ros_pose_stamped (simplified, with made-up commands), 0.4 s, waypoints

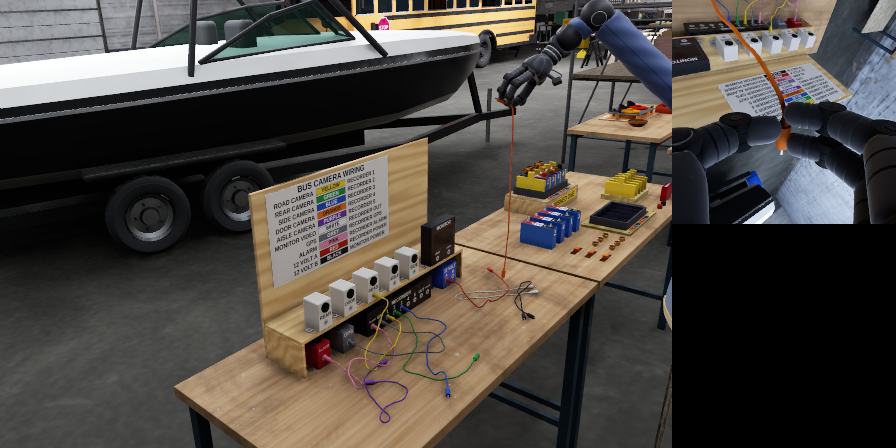R 522 -705 722, 67 30 -68, 24 77 59, 2, tips 0 -14 159, 15 9 159, -15 13 161. Base. Camera 553 1134 1012, 26 -90 -35, -97 -26 -5
pose: {position: {x: 0.5221, y: -0.7047, z: 0.7223}, orientation: {x: 0.227, y: 0.887, z: 0.252, w: 0.313}}
gripper: {position: 0.0025}
thumb: {thumb_x: 0.0000, thumb_y: -0.0138, thumb_z: 0.1592}
index: {index_x: 0.0152, index_y: 0.0091, index_z: 0.1592}
middle: {middle_x: -0.0152, middle_y: 0.0132, middle_z: 0.1610}
base: {forward: 0.0000, left: 0.0000, turn_left: 0.000}

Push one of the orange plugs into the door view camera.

pose: {position: {x: 0.5219, y: -0.7014, z: 0.7201}, orientation: {x: 0.233, y: 0.902, z: 0.201, w: 0.302}}
gripper: {position: 0.0000}
thumb: {thumb_x: 0.0000, thumb_y: 0.0002, thumb_z: 0.1501}
index: {index_x: 0.0152, index_y: -0.0004, index_z: 0.1535}
middle: {middle_x: -0.0152, middle_y: -0.0007, middle_z: 0.1531}
base: {forward: 0.0001, left: -0.0001, turn_left: 0.000}
